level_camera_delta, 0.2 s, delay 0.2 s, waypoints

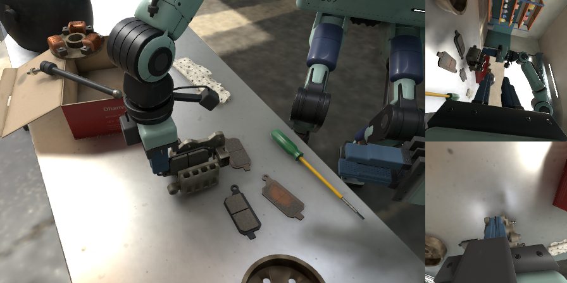R -86 459 368, -1 100 0, -39 0 92, 3. L 211 389 319, -98 0 21, 0 -100 0, 26. Camera 529, 1 74 67, 100 -1 0

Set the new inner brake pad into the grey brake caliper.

R502520500500500500497 L500500499
